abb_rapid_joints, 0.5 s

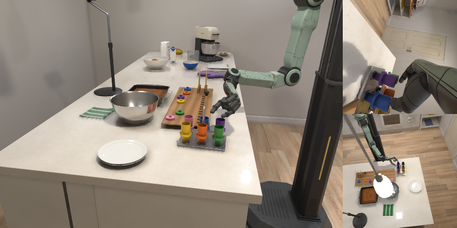R joints -24 0 99 64 -66 -140, 481 385 123, 63 63 -45, -68 73 5, 32, tips 20 21 149, 20 91 150, 8 53 89, -13 48 79. Torso joints 823. Base. Camera 496 1556 588, 16 -91 -38, -98 -17 0
MoveAbsJ [-24.4,0.1,99.2,63.5,-65.6,-140.3], vmax, fine, tool0;
g_MoveTo 32.2;
Set_thumb [19.8,20.7,148.7];
Set_index [20.0,91.4,150.0];
Set_middle [7.6,52.6,89.5];
Set_ring [-13.3,48.2,79.4];
Set_torso [823.4];
Set_base [0.0,0.0,0.0];

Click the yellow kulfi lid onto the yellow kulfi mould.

MoveAbsJ [-9.6,8.0,99.4,54.5,-82.6,-114.3], vmax, fine, tool0;
g_MoveTo 23.8;
Set_thumb [19.8,28.3,148.4];
Set_index [20.0,84.7,149.6];
Set_middle [7.8,52.6,88.2];
Set_ring [-13.3,48.6,78.7];
